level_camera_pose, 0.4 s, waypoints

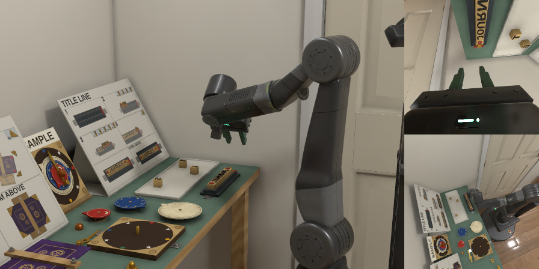R 100 454 1713, 23 75 62, -94 0 35, 36. Base. Camera 584, 0 25 97, 100 0 0
R525613678523575562406500535036 B500500500

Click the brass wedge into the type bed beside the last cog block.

done
